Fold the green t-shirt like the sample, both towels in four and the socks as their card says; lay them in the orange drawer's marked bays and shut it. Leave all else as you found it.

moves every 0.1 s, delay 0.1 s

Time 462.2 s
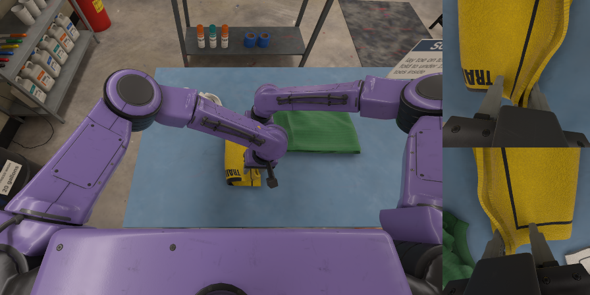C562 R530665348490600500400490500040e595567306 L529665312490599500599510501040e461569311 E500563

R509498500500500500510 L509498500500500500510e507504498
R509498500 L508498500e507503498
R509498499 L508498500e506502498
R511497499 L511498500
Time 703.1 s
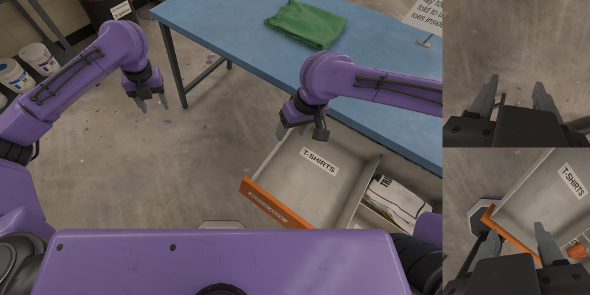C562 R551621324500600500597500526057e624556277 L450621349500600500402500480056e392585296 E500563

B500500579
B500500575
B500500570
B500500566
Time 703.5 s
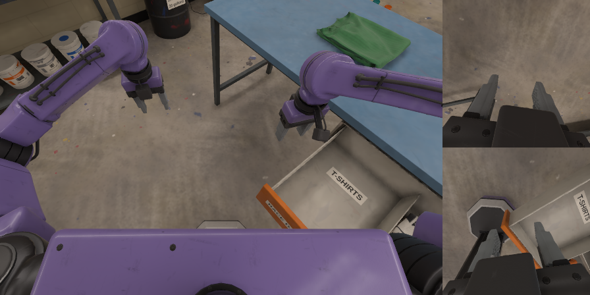C562 R551621324500600500597500526057e623556277 L450621349500600500402500480056e392585296 E500563

B500500561
B500500556
L501499500 B500500549
B500500543
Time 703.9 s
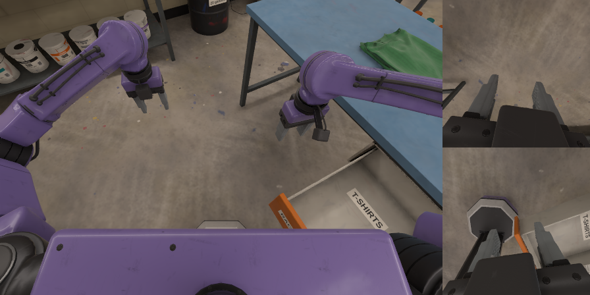C562 R551621324500600500597500526057e623556278 L450621349500600500402500480056e392585295 E500563

R501500500 B500500536
L501500500 B500500530
B500500523
R501500499 B500500516
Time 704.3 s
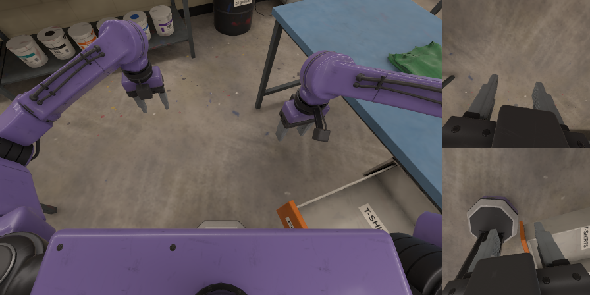C562 R551621324500600500597500526057e622556280 L451621349500600500402500480056e391585294 E500563

L501500500 B500500508
B502500503
B510500500
R501500501 B521500499
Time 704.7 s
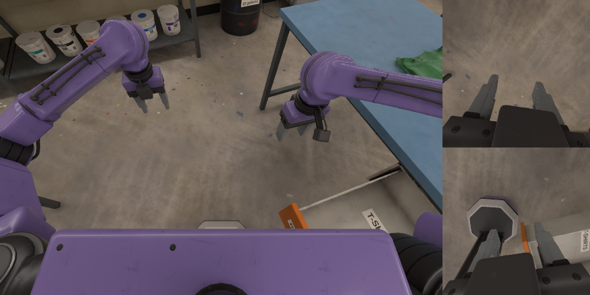C562 R551621324500600500597500526057e622556280 L451621349500600500402500480056e391585293 E500563

B532500499
B542500500
B551500500
B559500500
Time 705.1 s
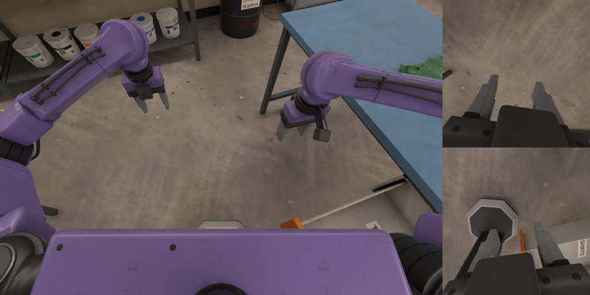C562 R551621324500600500597500526057e622556278 L451621349500600500402500480056e390585291 E500563

B565500500
B569500500
L500501502 B570500499
B570500499
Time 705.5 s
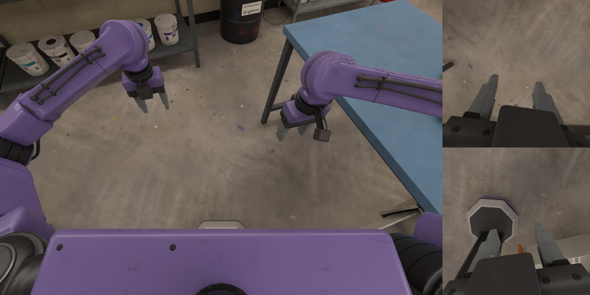C562 R551621324500600500597500526057e622556277 L451621349500600500402500480056e390585290 E500563

B568500500
B565500500
B559500500
B552500500
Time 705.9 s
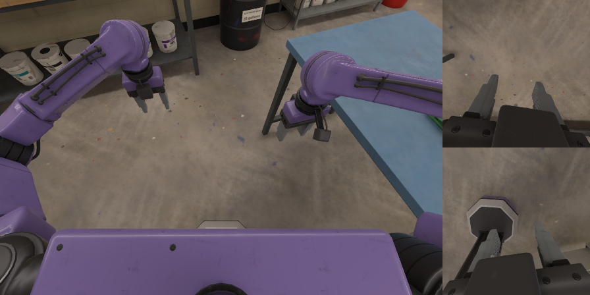C563 R551621324500600500597500526057e622556277 L451621349500600500402500480056e391585290 E500563

B542500500
B532500500
B522500500
B511500500
